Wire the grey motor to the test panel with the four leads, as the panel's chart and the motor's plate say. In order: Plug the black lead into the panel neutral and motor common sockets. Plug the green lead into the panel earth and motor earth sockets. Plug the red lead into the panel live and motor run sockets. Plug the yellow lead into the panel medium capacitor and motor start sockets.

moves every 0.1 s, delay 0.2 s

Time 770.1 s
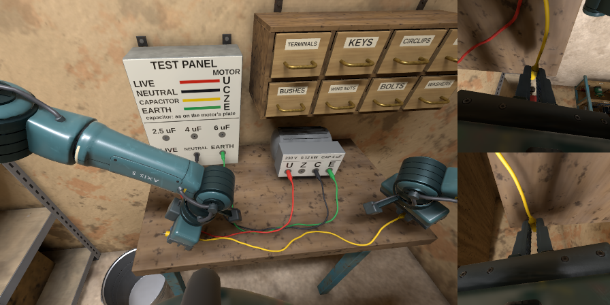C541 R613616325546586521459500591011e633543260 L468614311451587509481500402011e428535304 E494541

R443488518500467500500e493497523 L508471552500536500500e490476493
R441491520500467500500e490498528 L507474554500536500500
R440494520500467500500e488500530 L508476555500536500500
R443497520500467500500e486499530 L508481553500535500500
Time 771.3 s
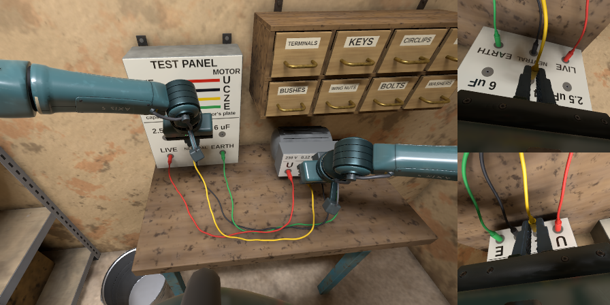C541 R557612349498587549400500495011e620542286 L475593368495587550401500489011e419523300 E494541

hold
hold
R500502503501501500500 L500502503
R500504506 L500504506
R501504507 L500505507499500500500
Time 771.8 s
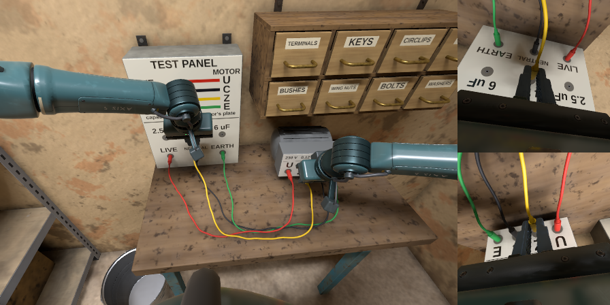C541 R557612349498587550400500495011e620542287 L475593368495587550401500489011e419523300 E494541

R501503507 L499503506
R500501507 L499501506
R499500508 L499500507
L499500506
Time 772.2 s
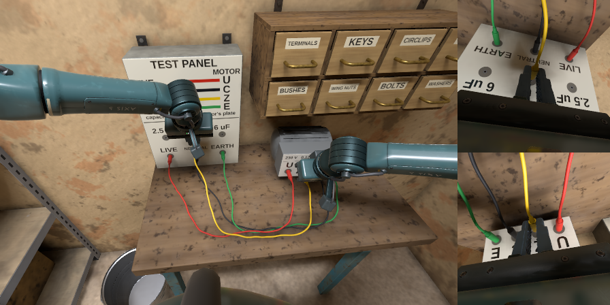C541 R557613352498586550400500496011e619543288 L475595370495587549401500489011e420525301 E494541

R500499504
L500500503
hold
R500499505 L500500503
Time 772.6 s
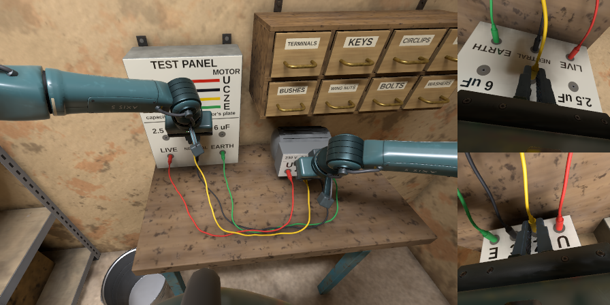C541 R557613353498587550400500496011e618543289 L474595372495587549401500489011e421526301 E494541

R500499512 L499500511
R500499519 L498500519
R500499518 L498500520
R500499516
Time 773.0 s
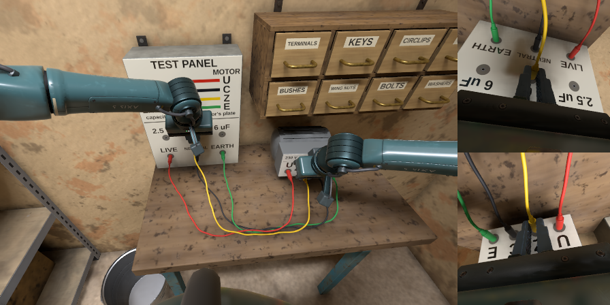C541 R557613355498587549400500496011e618543290 L474595373495587548401500489011e422526302 E494541

R500500505 L499500507
R500499498 L500500499
R501499496 L500500497
hold
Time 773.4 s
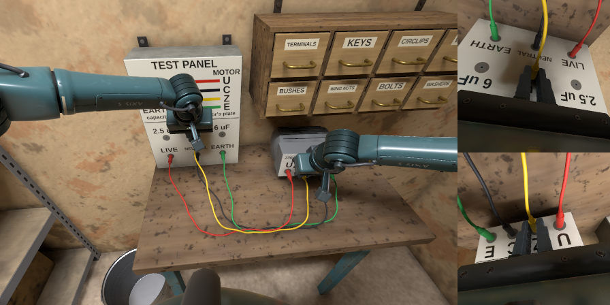C541 R557613357498587549400500496011e617543291 L474595375494588547401500489011e423527303 E494541

hold
R500499499500500500500 B500500500
hold
hold
hold
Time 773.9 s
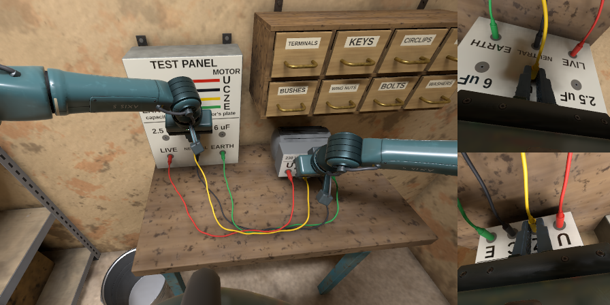C541 R557613355498586551400500496011e618543289 L474595374495587549401500489011e422526301 E494541

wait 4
R500500499500500500510 L500500498500500500510
hold
hold
hold
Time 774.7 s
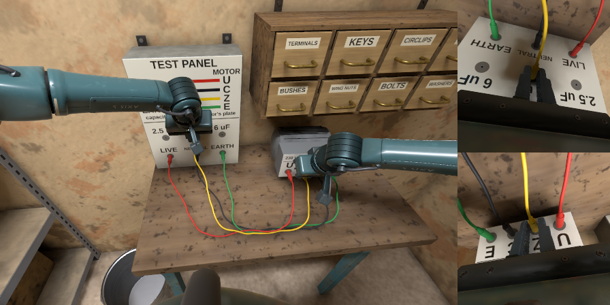C541 R557613355498586551400500496021e618543289 L474595374495587549401500489020e421526301 E494541

hold
R502495494 L499496496
R504488484 L499490490
R512479474 L495484478
R521473466500500500513 L488482467500500500513
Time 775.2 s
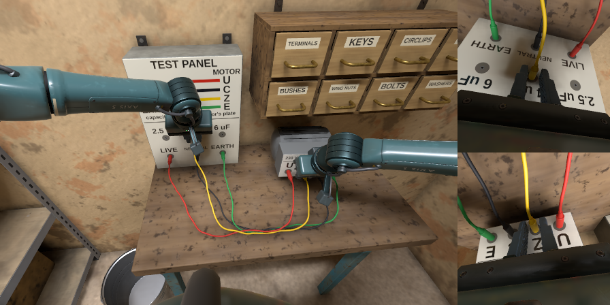C541 R557613354498586550400500496021e618543288 L474595373495587549401500489021e421526301 E494541

R531470463500499500500 L479484457
R539470464500498500526 L473488450500500500529
R545472468499498500500 L468494446
R548474472499498500500 L465498446
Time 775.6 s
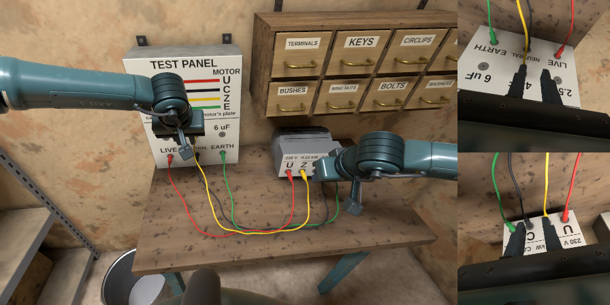C541 R565602342497586551400500495033e628540274 L470588360495587550401500489029e411519296 E494541

R548477480499497499500 L463501449
R547480488500497499500 L463503453e461500463
R538485499 L469505464
R524490508500499500500 L480504479
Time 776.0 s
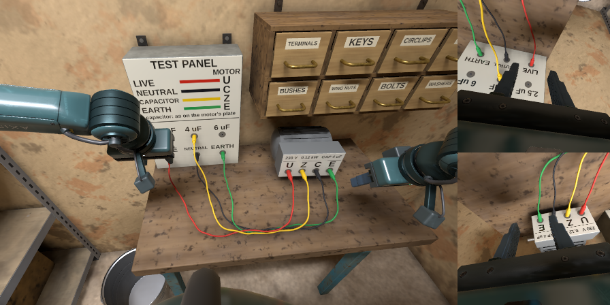C541 R584592330495586550400500492050e635541246 L456586339495586550401501490050e393517283 E494541

R511496511 L489503491
R504499507
hold
hold
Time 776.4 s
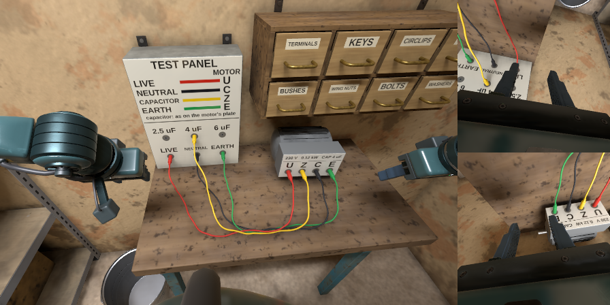C541 R595587331494586550401500489050e635541239 L447588328495587550401501490050e384518273 E494541

hold
hold
hold
hold
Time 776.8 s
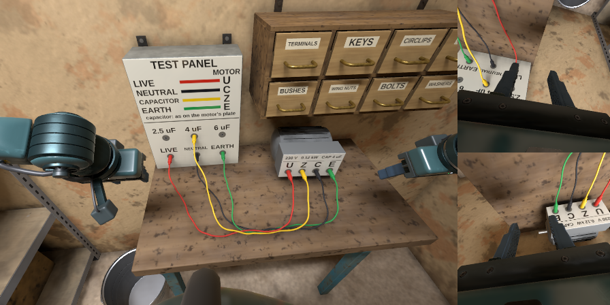C541 R595587332495586550401500489050e635541239 L447588328495587550401500489050e384518273 E494541

hold
hold
hold
hold
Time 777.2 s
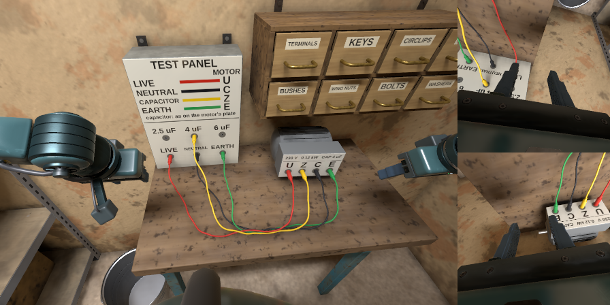C541 R595587332495586550401500490050e635541239 L447588328495587550401500489050e384518273 E494541

done
